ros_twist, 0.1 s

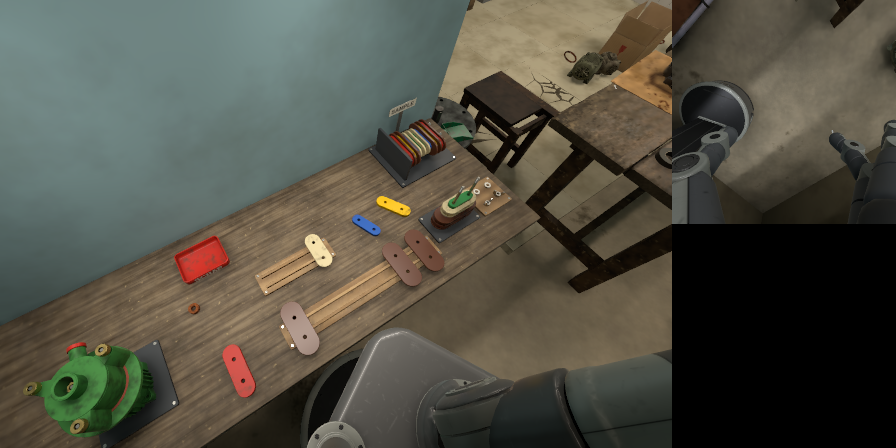R 470 -469 244, 0 0 -100, 33 -95 0, 125, tips 0 -75 176, 30 124 157, 0 73 178, -30 124 157. Base. Head 29 60. Camera -2 188 846, 44 24 -87, 49 -87 0

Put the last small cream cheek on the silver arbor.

twist: {linear: {x: -0.048, y: 0.272, z: -0.054}, angular: {x: -0.01, y: -0.02, z: 0.76}}
gripper: {position: 0.126}
thumb: {thumb_x: 0.000, thumb_y: 0.000, thumb_z: 0.000}
index: {index_x: 0.000, index_y: 0.000, index_z: 0.000}
middle: {middle_x: 0.000, middle_y: 0.000, middle_z: 0.000}
ring: {ring_x: 0.000, ring_y: 0.000, ring_z: 0.000}
cmd_vel: {linear: {x: 0.000, y: 0.000}, angular: {z: 0.00}}
head: {pan: 0.00, tilt: 0.00}
